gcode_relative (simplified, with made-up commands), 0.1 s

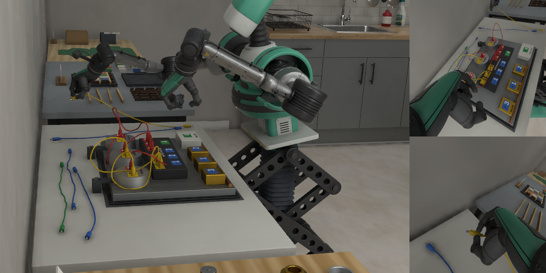R 661 -314 130, 25 10 -96, 41 -91 1, 1, tips 18 34 106, 19 56 108, 7 45 64, -10 43 56, -22 42 51. L 396 369 262, -42 -13 -90, -73 64 25, 12, tips 18 -28 106, 17 -66 108, 7 -43 74, -10 -41 66, -22 -39 60. Base. Camera 766 1971 680, -24 -93 -29, -97 24 4

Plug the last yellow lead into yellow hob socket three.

T1 G91 G1 X-8.2 Y17.6 Z14.9 A-2.7 B3.5 C6.7 S0.0
T2 G91 G1 X0.0 Y0.0 Z0.0 A0.0 B0.0 C0.0 S11.7
